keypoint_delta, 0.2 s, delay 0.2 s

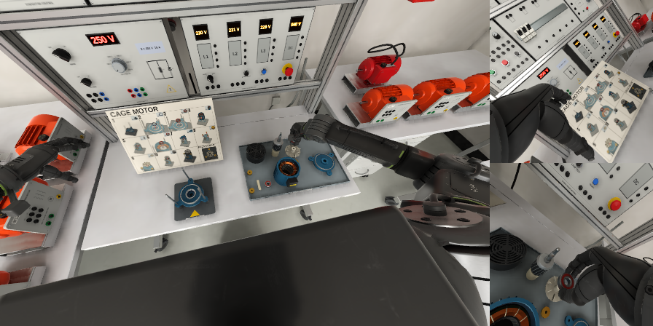R 208 545 428, 0 100 0, -5 0 100, 26, tips 13 19 104, 20 58 105, 5 58 105, -9 35 47, -18 35 43. L -450 382 225, 9 91 41, -20 42 -88, 81, tips 13 10 103, 18 -89 104, 3 -90 105, -11 -90 102, -24 -88 86. Base. Camera 719, 0 86 50, 100 0 0

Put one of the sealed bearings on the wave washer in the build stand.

R411480460511499516489499481t500511498i499494499m500494498r500500500l500500500 L500500500500500500500500500t500500500 B500500500
